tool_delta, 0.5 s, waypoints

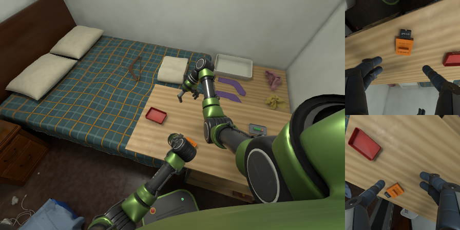R 95 755 587, 0 100 0, 93 0 37, 74, tips 0 -46 145, 12 44 147, -12 44 147. L 54 800 311, 28 92 28, -77 4 64, 86, tips 0 52 145, 12 -51 146, -12 -51 146. Base. Camera 1795, 0 85 53, 100 0 0

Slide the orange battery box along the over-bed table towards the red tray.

R499500630500500500501t500500500i500500500m500500500 L550505619500500500501t500500500i500500500m500500500
